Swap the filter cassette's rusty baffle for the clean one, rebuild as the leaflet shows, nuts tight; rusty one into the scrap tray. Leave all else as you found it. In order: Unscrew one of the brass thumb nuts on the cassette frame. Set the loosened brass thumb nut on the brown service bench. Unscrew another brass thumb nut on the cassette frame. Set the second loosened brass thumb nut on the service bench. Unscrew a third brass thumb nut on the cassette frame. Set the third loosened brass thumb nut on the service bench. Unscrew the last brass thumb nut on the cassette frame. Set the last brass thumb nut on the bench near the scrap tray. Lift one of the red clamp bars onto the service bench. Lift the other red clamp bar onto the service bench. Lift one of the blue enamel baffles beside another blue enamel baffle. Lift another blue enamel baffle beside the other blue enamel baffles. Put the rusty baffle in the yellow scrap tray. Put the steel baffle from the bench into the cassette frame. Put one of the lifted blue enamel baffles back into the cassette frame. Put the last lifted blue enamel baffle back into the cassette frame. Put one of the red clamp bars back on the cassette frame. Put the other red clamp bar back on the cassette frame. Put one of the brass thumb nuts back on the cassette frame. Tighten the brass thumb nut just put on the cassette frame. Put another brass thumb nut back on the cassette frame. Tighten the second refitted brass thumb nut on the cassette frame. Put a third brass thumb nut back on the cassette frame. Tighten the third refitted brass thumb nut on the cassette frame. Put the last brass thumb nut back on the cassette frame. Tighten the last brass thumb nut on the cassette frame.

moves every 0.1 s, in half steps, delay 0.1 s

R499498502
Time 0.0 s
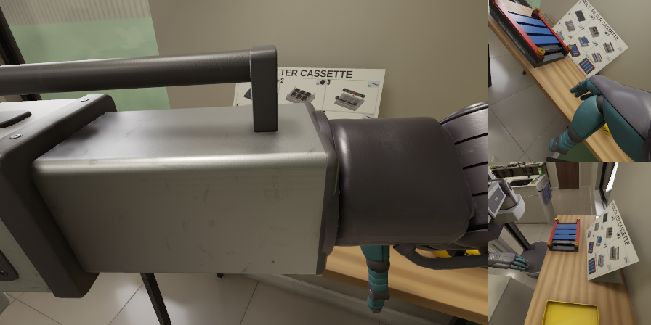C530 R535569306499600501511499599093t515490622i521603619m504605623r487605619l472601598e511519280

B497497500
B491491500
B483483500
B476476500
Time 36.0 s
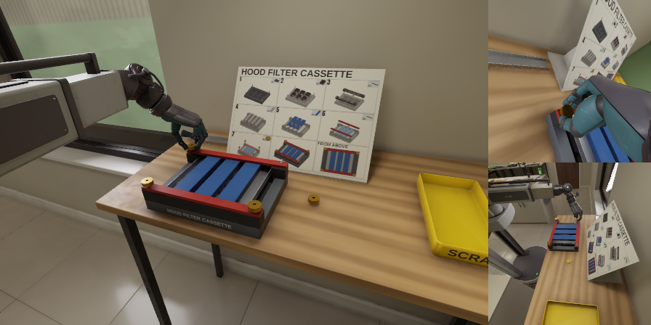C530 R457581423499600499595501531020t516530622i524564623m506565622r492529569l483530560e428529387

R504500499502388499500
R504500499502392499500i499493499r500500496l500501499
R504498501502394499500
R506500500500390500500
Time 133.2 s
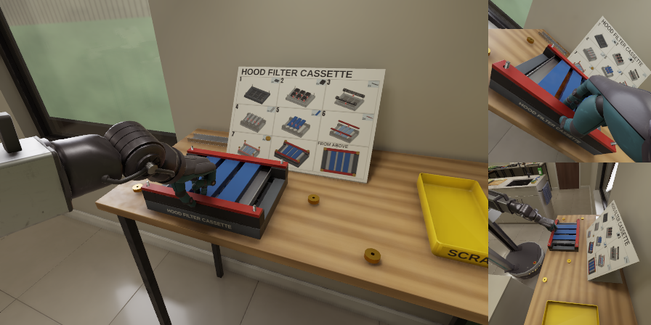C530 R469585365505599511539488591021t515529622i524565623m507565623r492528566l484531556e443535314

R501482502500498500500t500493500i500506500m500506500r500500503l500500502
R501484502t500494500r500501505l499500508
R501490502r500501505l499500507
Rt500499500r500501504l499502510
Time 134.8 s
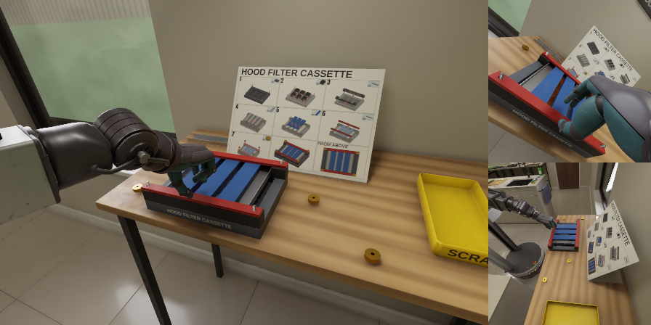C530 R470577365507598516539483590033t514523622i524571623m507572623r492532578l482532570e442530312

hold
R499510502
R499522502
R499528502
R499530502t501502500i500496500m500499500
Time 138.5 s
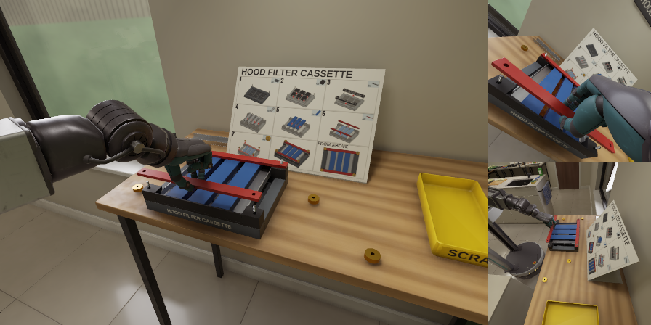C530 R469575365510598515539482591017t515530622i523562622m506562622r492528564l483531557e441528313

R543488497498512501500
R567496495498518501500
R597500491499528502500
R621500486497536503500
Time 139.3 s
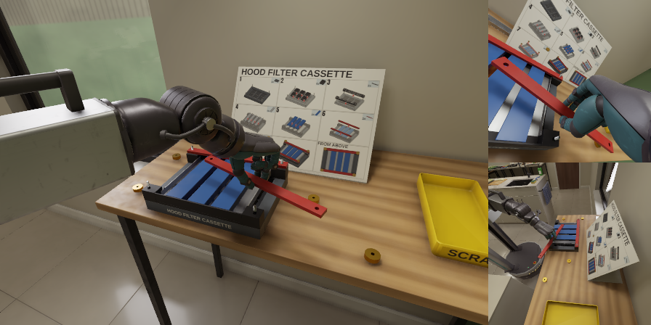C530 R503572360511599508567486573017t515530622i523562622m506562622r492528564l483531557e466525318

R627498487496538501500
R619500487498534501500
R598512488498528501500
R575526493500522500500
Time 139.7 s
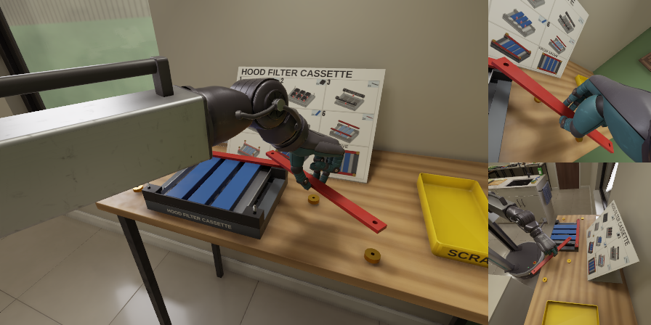C530 R535572356511599503587489548017t515530622i523562622m506562622r492528564l483531557e487524323

R545548496499514498500
R520566499499508498500
R504562501
R499544502
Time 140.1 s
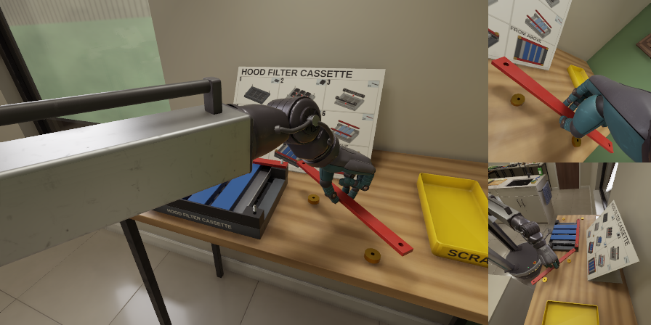C530 R546583354510599501592490538017t515530622i523562622m506562622r492528564l483531557e497533326

R499522502
hold
hold
hold
hold
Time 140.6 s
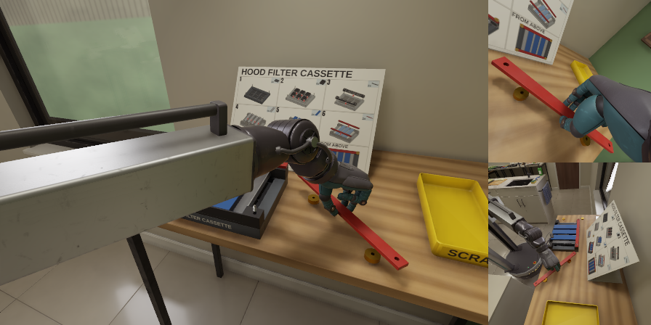C530 R547589354511599501592489537017t515530622i523562622m506562622r492528564l483531557e497538326

R498514501496500501500
R498530501495500503500
R500534500
R500528500498502501500t501514496i499493499m500494498r500500499
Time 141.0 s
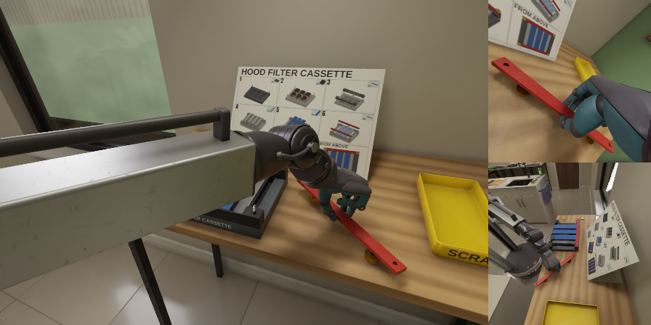C530 R546592354510600499592491538017t515530622i523562622m506562622r492528564l483531557e497541326

R498516501t500505499i500498500m500498499
R499504502t500499500i500500499m500501500r499500500
Ri500501500r499500500
Rm500501500r500500499
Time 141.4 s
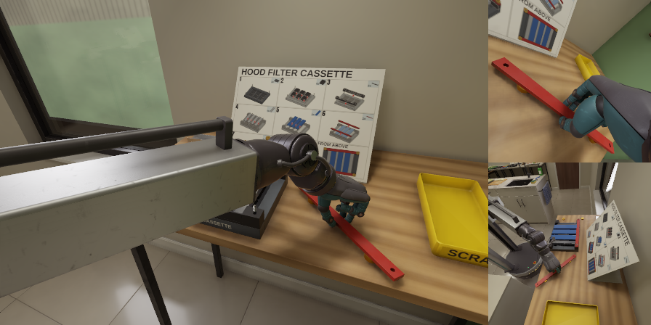C530 R547596354509600498593492537020t515528622i523562623m506563622r492528564l483531557e498544327

Rt500500499i500502500m500501500r500500499
Rt500498500i500503500m500503500
Rt500494500i500507500m500507500r500500503l500500503
Rt500494500i500508500m500508500r500499505l500500505
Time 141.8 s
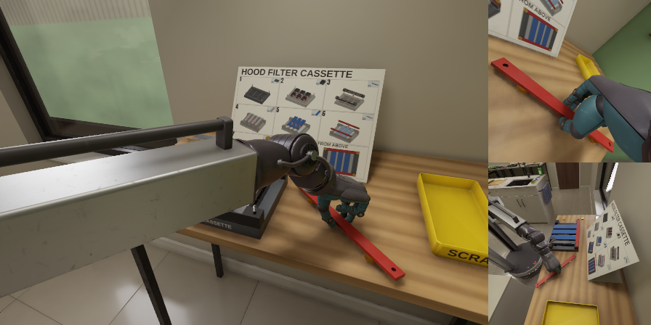C530 R547596354509600498593492537024t515527622i523565623m506565622r492528564l483531557e498544327

Rt500496500r499502509l500501510
Rr499501506l500501506
R498498501i500502500r500501504
R498490501r500501503l500501502
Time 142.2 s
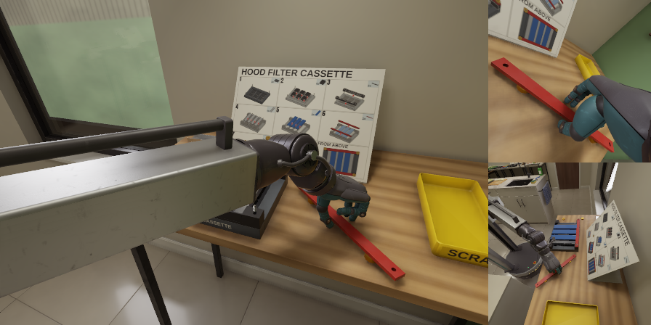C530 R547596354509600498593492537036t515522622i523572623m506572622r491529573l482531565e498544327

R499476502500498500500t500502500i500499500r500502505l500501506
R501454502500492500500t501505499i500497500r500502504l500501505
R500436500501488502500t501510498i500494499m500497499r500501500l501500502
R493428506501482502500t500501500i500499500m500501501r500501500l500500502
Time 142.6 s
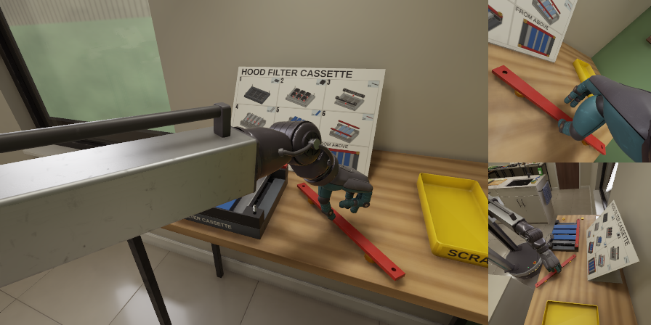C530 R547589354509600499591492541032t515524622i523571623m506572622r492531578l482532570e498539326

R485428514501480502500t500497501i500502500m500500501
R470448529501478502500r500500501
R457472547501478502500
R439486566501476502500t500499500
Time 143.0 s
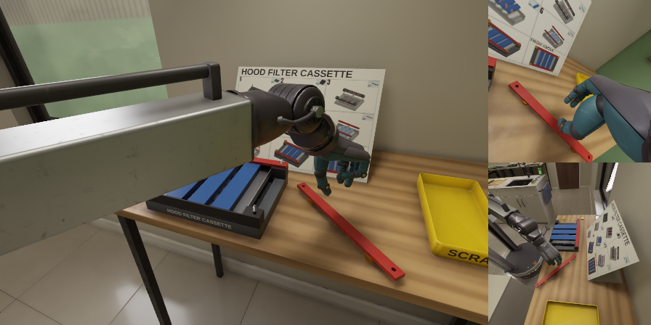C530 R543576357508600501585493553033t515524622i523571623m506572623r492532578l482532571e497527325

R424496578501474502500
R414500587501472502500
R413502592501470504500
R411502592499470504500
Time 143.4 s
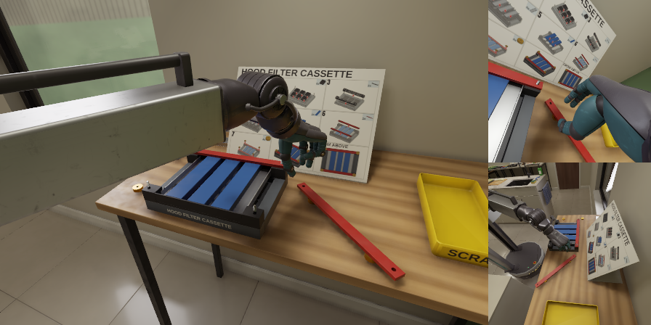C530 R527575374507600502573494568034t515523622i523572623m506572623r492532579l482532571e488525335

R411500592499470504500
R412500590501470504500
R417500586501472504500
R432502572501476502500
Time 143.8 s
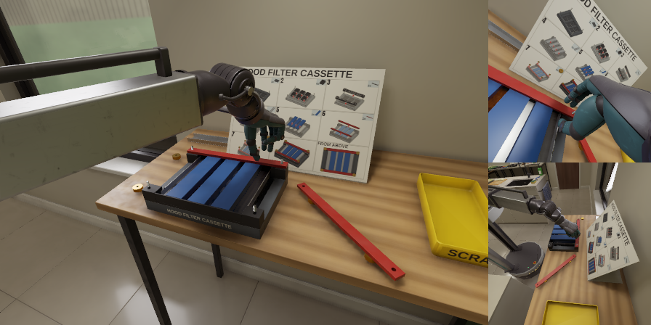C530 R505575397503600503553496585034t515523622i523572623m506572623r492532579l482532571e477525350

R450506553501482502500
R469516531501486502500
R486524516501488502500
R497518505
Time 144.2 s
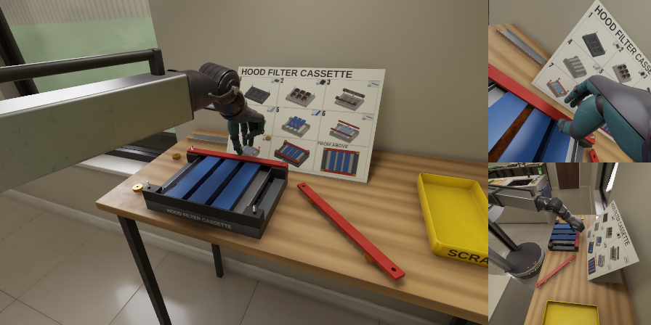C530 R496577407502600503541496591034t515523622i523572623m506572623r492532579l482532571e471526359

hold
R500498500
hold
hold
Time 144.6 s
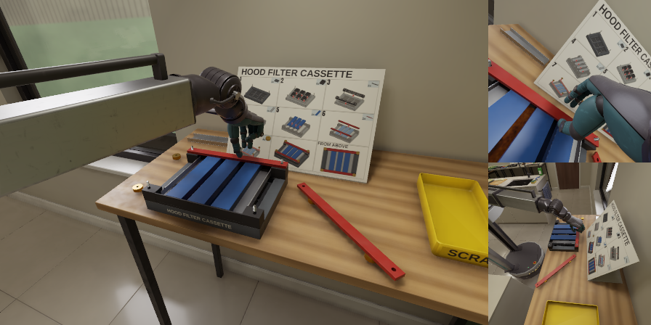C530 R496578407501600503539496592034t515523622i523572623m506572623r492532579l482532571e472528359

hold
hold
R502500499
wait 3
R498516501
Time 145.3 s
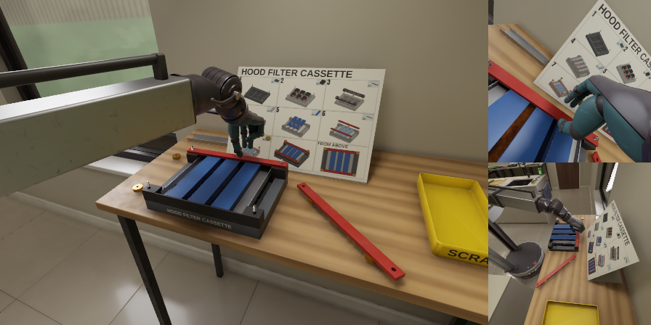C530 R496578407501600503539496592034t515523622i523572623m506572623r492532579l482532571e472528359

R498530501t500502500i500498500m500498500
R499532502t500505500i500495500m500494500
R498528501t500509500i500492500
R498514501t500505500i500495500m500494500
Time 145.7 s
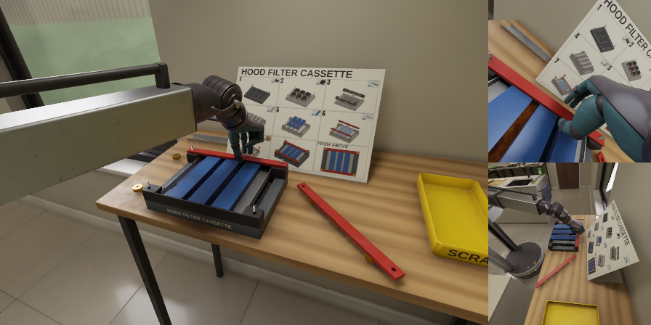C530 R496584407501600503539496592030t515525622i523570623m506570623r492532579l482532571e472532359

R501504502t500504500i500494500m500494500
Rt500504499i500497500m500497499r500500499l501501500
Rt501512496i499494499m500495498r500499496l501500497
Rt502519493i499492498m500493496l502499496
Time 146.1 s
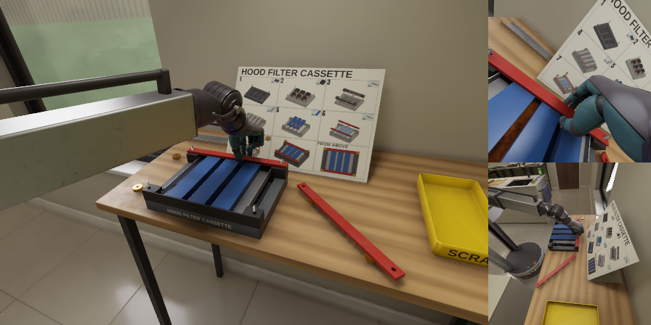C530 R496585407501600503539496592020t515529622i524564623m506564623r492532578l482532571e472534359

Rt502521492i499490497m500491496r500499496
Rt502522491i499488497m500489496r500499496l502499496
Rr500499496l501499496
Rt503523491i498488497m499489496r500499496l501499496
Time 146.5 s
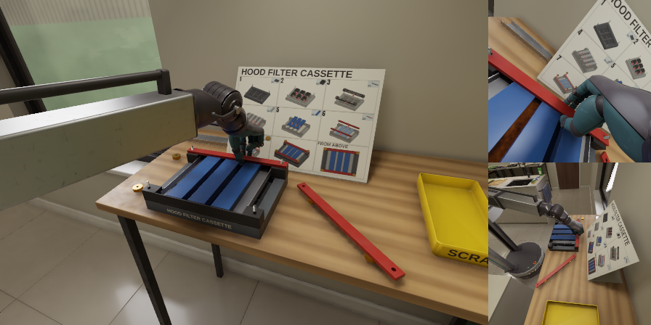C530 R496586407501600503539496592017t515531622i524563623m506563622r492531575l483531567e472534359

R500496500502498506500t503524490r500499496l501499496
R500494500505500511500i498487497m499488495r500499496l501500497
R502490499505500511500r500499496l501500497
R502488499505500509500t503525489r500499496
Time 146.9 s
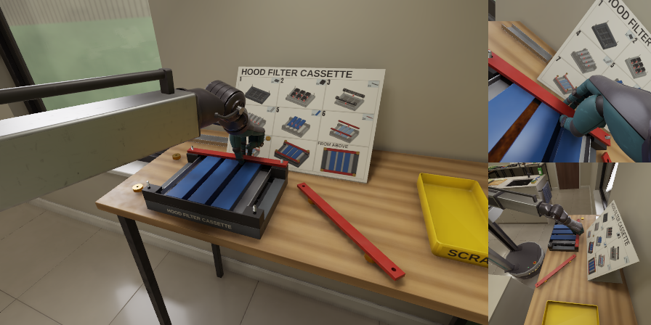C530 R496585407498600504539497592017t515532622i524563623m506563623r492529570l484530562e474534359

R501492502502500506500t503526489r500499496l500501498
Rt503527488i497487496r500500496
R498498501l500501499
hold
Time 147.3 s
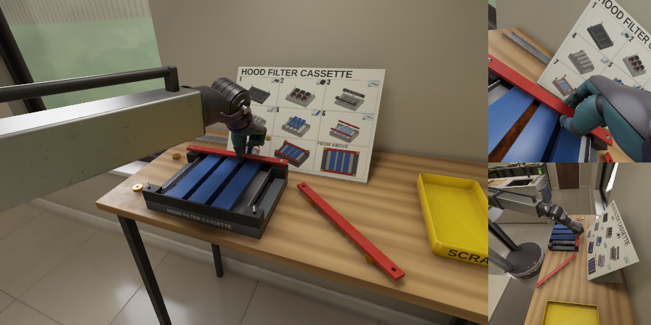C530 R496584407493600507540497592017t515531622i524563623m507563623r492528566l483530558e476533358

R500498500t504528487i498485496m499487494r499500497
Rt504529487m499486494
R500498500
R502494499502500499500l501500500
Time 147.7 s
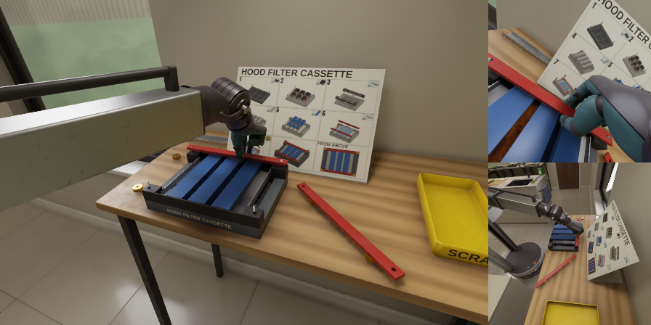C530 R496583407493600507539497592016t515532622i523563623m507563623r492529565l483531557e476532358

R501486498t504527488m499487495
R499478498t503525489i498487496m499488495
R500470500t503524489m499489495
R500466500t503523490
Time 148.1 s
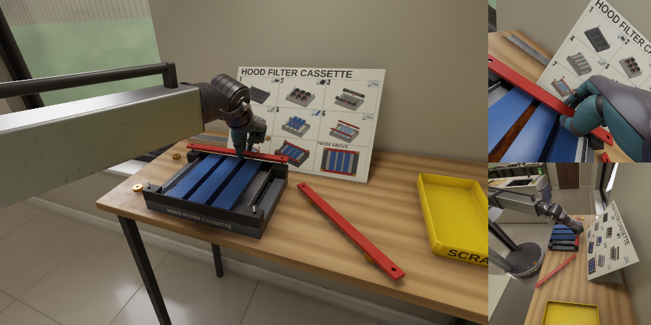C530 R496581407493599508539496592017t515532622i523563623m506563623r492528564l483531556e476530357

R500472500t504527488i498486496m499488495
R501484502t503529487i498485496m499487495
hold
Ri498484495m500486494
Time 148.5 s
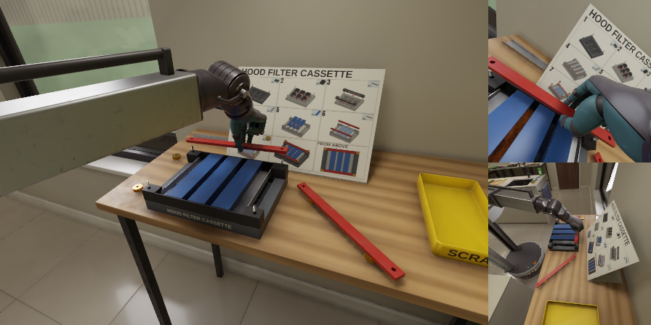C530 R496575407493599508539496592017t516532622i523563623m506563623r492528564l483531556e476525357

hold
hold
R492488500501504502500
R480480501501512502500
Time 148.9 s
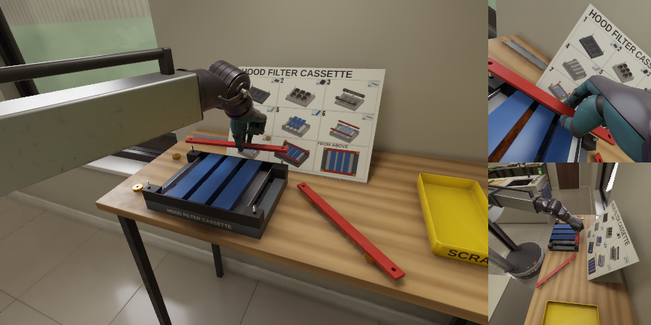C530 R496575407493599508539496592016t515532622i523563623m507563623r492528564l483531556e476526357

R457484503501526502500
R429494504501544502500
R396498507502564501500
R372498507503578503500
